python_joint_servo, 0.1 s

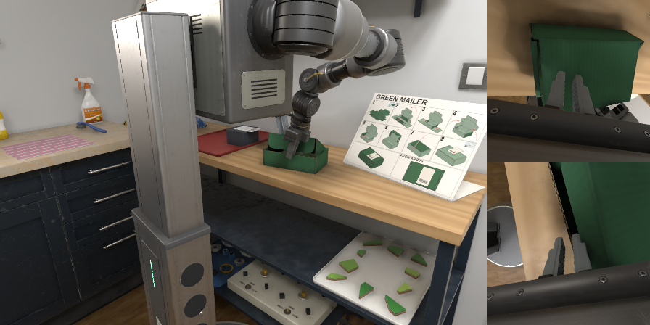R joints 82 -5 -110 91 -51 -12 -106, 429 116 67, 3 33 -94, 95 29 13, 14. L joints 87 43 -104 99 -59 13 -19, 499 225 122, -10 -38 -92, 27 -90 34, 13. Torso joints 853. Base. Camera -388 -677 429, 57 75 -33, 79 -61 -3
right.servo_j([1.431, -0.087, -1.922, 1.588, -0.891, -0.203, -1.842])
right.gripper.move(0.014)
left.servo_j([1.511, 0.745, -1.815, 1.723, -1.030, 0.223, -0.325])
left.gripper.move(0.013)
torso.move(0.853)
base.move(0.000, 0.000, 0.000)

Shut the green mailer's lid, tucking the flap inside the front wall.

right.servo_j([1.431, -0.088, -1.922, 1.585, -0.891, -0.201, -1.844])
left.servo_j([1.485, 0.758, -1.802, 1.750, -1.007, 0.175, -0.253])
